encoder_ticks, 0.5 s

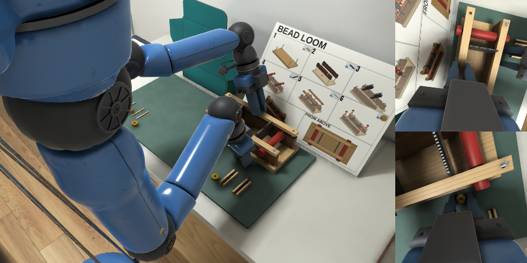R joints -15 3 103 -8 -88 23, 516 -131 26, 34 -6 -94, -16 -99 0, 29. L joints -20 45 48 23 -85 -71, 648 -82 96, 0 -41 -91, -100 1 0, 17. Torso joints 720. Base. Camera -16 -481 734, 51 51 -69, 70 -72 -1
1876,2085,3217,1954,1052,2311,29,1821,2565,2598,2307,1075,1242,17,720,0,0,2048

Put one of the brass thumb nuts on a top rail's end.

1876,2085,3217,1954,1052,2311,0,1821,2567,2583,2308,1087,1239,0,720,0,0,2048
